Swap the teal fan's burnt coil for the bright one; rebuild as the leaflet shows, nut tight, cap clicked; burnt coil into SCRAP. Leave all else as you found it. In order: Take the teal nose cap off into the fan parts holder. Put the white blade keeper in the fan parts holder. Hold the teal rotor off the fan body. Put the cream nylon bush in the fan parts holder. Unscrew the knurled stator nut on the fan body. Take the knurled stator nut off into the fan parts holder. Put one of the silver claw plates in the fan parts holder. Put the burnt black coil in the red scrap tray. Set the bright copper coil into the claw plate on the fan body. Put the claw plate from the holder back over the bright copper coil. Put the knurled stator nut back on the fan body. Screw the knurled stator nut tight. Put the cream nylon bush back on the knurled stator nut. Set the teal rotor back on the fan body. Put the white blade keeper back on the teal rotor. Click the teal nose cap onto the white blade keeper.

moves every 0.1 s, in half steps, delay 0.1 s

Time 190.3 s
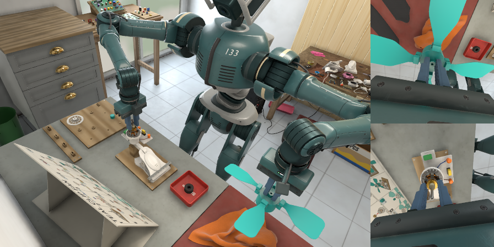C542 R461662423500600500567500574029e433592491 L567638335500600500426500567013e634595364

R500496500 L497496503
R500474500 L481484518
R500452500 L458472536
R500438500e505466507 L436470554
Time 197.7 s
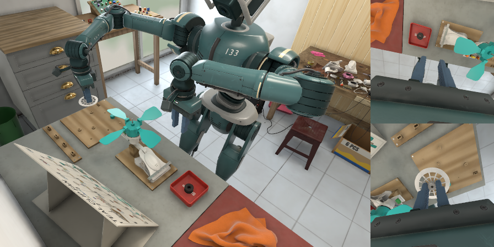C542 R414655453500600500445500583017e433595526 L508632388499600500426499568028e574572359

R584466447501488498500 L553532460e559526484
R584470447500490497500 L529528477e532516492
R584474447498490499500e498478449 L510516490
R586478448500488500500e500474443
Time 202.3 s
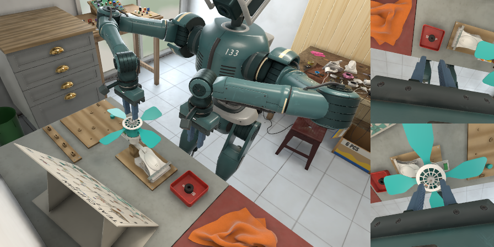C542 R460647425500600500427500568034e433587495 L519638380500600500426500568028e589577355

R448490584
R445506590
R444518588
R445530587
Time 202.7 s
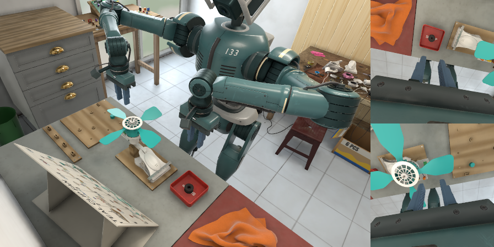C542 R448645444500600499427501568034e433590520 L518638380500600500426500568028e589577355

R448538584
R449546579
R451554576
R456564570
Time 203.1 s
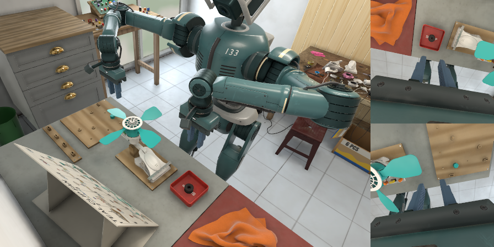C542 R438652460500600500427501568034e436595535 L518638380500600500426500568028e589577355

R460572563
R464582553
R471590546
R478596534
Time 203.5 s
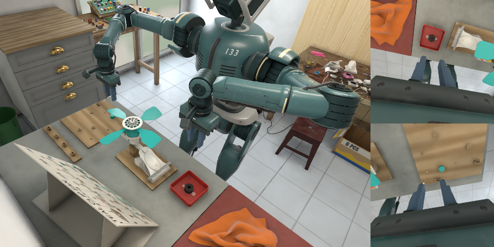C542 R429670475501600500427500568034e442602548 L519638380500600500426500568028e589577355

R485596524
R491580514e492506488
R497558507
R499530502
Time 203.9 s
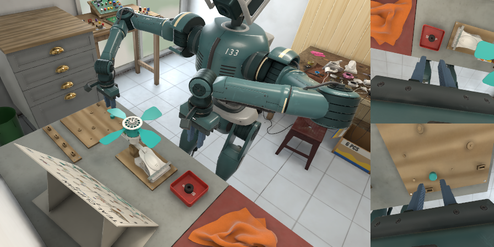C542 R426688480501600500426500568034e441604547 L518638380500600500426500568028e589577355

hold
hold
R500500500
R500502500
R500514500
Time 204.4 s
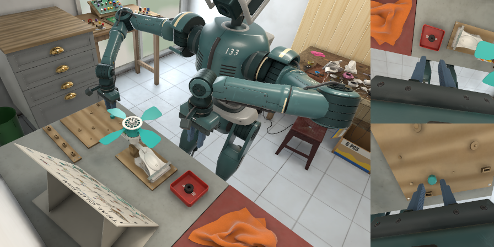C542 R426692480500600500426500568034e441604546 L519638380500600500426500568028e588577355

R501526498
R501536498
R500540500
R500526500
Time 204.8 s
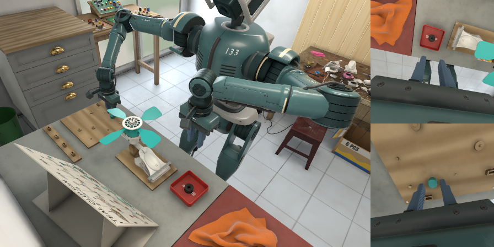C542 R426698480501600500426500568034e439606543 L518638380500600500426500568028e588577355

R500508500
hold
hold
hold
hold
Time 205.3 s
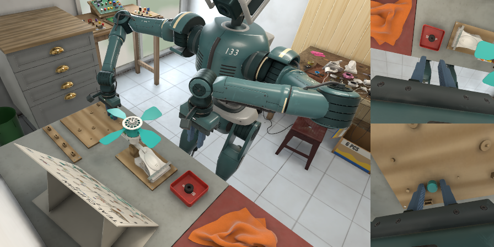C542 R426700480500600500427500568034e439606542 L518638380500600500426500568028e588577355

R501500498
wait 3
R500500500500500500466
hold
hold
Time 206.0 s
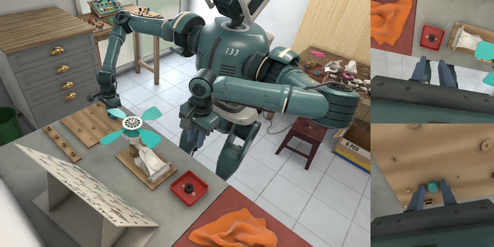C542 R426700480500600500426500568032e439606542 L518638380500600500426500568028e588577355

hold
hold
hold
R500494500
R499482502
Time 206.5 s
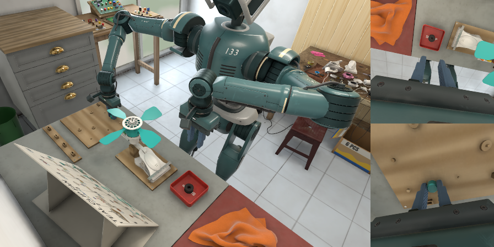C542 R426700480500600500426500568021e439606542 L518638380500600500426500568028e588577355

R500458500
R503428497
R506408489
R512400482
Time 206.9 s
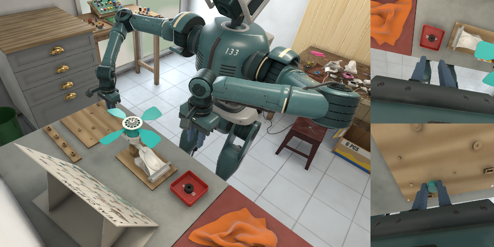C542 R426688479500600500427500568021e441604547 L518638380500600500426500568028e588577355

R520398470
R526402459
R530410450e482474468 Le502500501
R537418442e478466454
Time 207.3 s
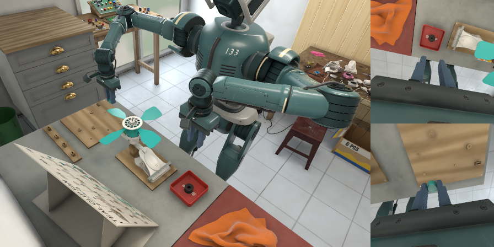C542 R431667472500600500427500568021e440599544 L519638380500600500426500568028e588577355

R543426434e475466439 L500500500
R546434427
R549444421
R552452416
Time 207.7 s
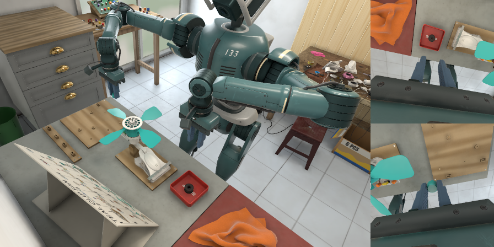C542 R440651457500600500427500568021e434592529 L518638380500600500426500568028e589577355

R555462413
R556472412
R557484410
R557496410e506480394
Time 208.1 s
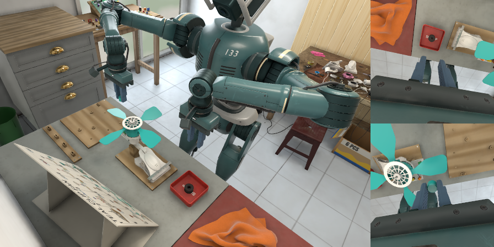C542 R452643438500600500427500568021e432587507 L518638380500600500426500568028e589577355

R549512424e510490408
R534528445e509502435
R518528471
R506514489
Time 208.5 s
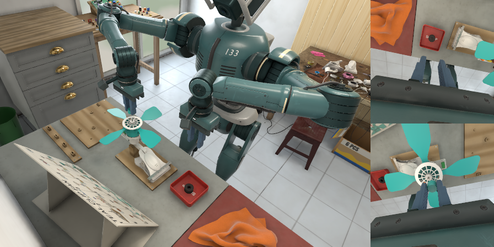C542 R461646424500600501427500568021e434585493 L519638380500600500426500568028e588577355

hold
hold
R499506502
R499514502
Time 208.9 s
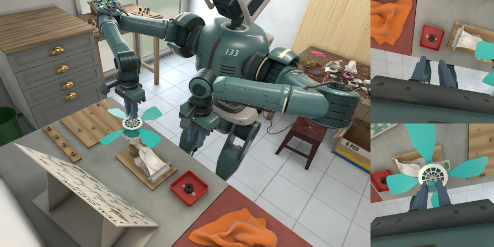C542 R461648423500600500427500568021e434586492 L519638380500600500426500568028e589577355

R499520502
R500518500
R500510500
R500504500
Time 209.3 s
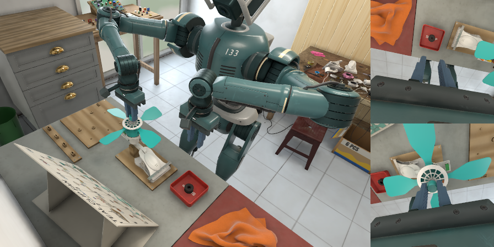C542 R461651423500600500427500568021e434588492 L518638380500600500426500568028e589577355

hold
hold
R500506500
R500514500
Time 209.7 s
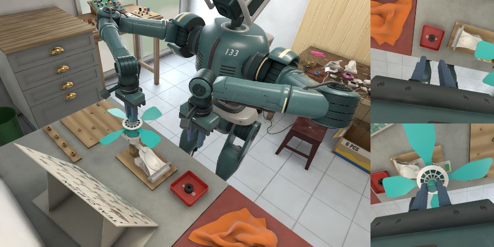C542 R461652423500600500427500568021e434588492 L519638380500600500426500568028e589577355

R500516500
R500516500
R500516500
hold
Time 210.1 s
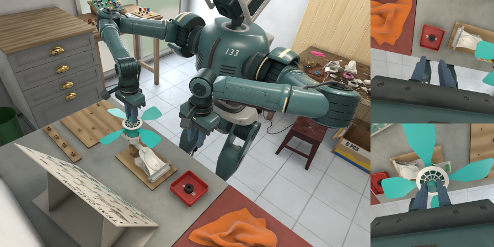C542 R461653423500600500427500568021e434589492 L519638380500600500426500568028e588577355

hold
R500506500
R500498500
R500496500
hold
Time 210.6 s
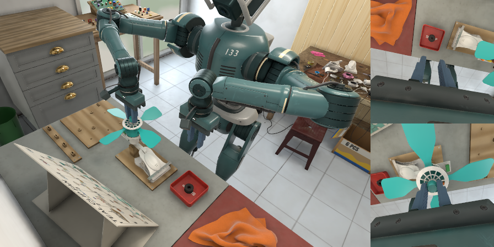C542 R461653423500600500427500568021e434589492 L518638380500600500426500568028e589577355

hold
hold
R500496500500500500513
hold
hold
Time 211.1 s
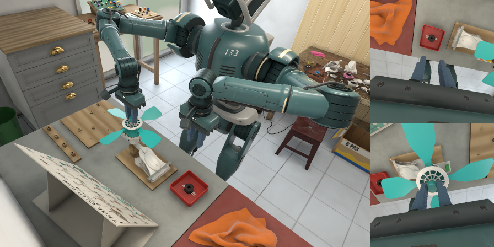C542 R461653423499600500427500568026e434589492 L518638380500600500426500568028e589577355

hold
R500498500
R502478501
R497456503
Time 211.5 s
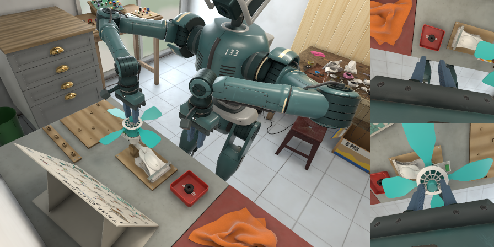C542 R461652423500600500427500568034e434588492 L518638380500600500426500568028e589577355

R487442516
R472438531
R457446547
R446462560e496490574
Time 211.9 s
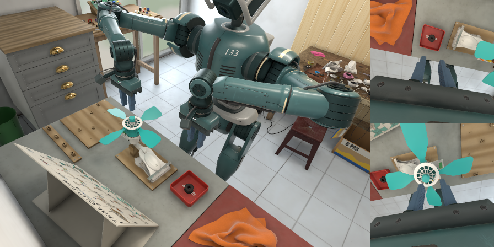C542 R456638429500600500427500568034e433584501 L519638380500600500426500568028e589577355

R440474565e498498578
R439480569e500508580
R438484570e504512578
R436488569e508514573
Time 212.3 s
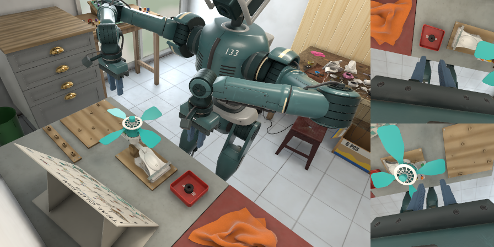C542 R444634442500600500427500568034e433584514 L518638380500600500426500568028e589577355

R437492568e510516567
R440494565
R452496553
R466498539
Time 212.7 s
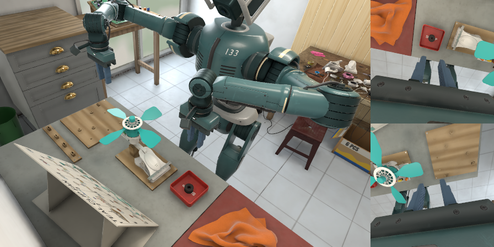C542 R431632457500600500427501568034e435588529 L518638380500600500426500568028e589577355

R482500519
R495500506
hold
R500500500
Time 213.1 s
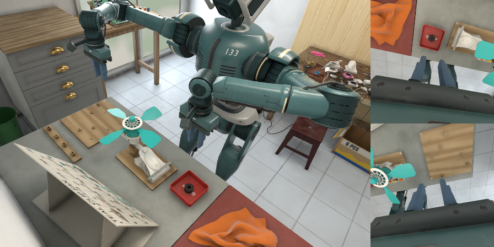C542 R428632461500600500427500568034e436589534 L519638380500600500426500568028e589577355

hold
hold
hold
hold
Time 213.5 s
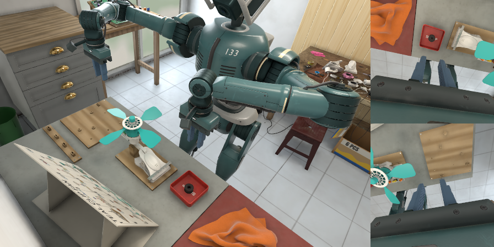C542 R428632461500600500427500568034e436589534 L519638380500600500426500568028e589577355

hold
hold
hold
hold
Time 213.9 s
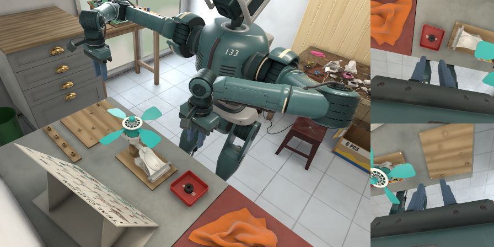C542 R428632461500600500427500568034e436589534 L518638380500600500426500568028e589577355

done
